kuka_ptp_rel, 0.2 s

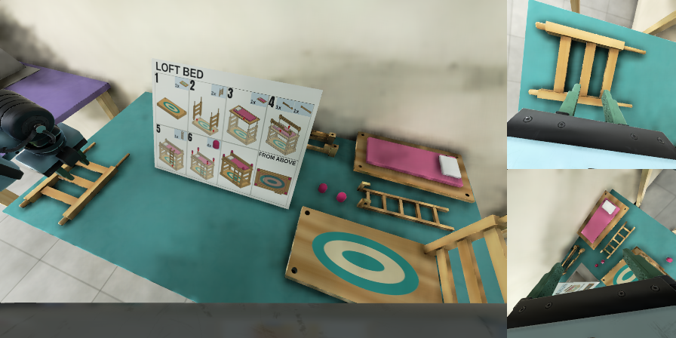R joints 139 69 -61 120 -86 115 109, 424 -365 409, 46 -11 -88, -78 -53 -34, 110. L joints 72 60 -39 100 -128 98 93, 528 469 73, 17 26 -95, 93 -37 6, 40. Torso joints 371. Base. Head 0 53. Camera 201 0 505, 60 0 -80, 0 -100 0

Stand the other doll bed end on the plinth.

L: PTP_REL {A1 0.25, A2 -0.28, A3 -1.28, A4 -2.70, A5 -1.99, A6 0.57, A7 -0.76}
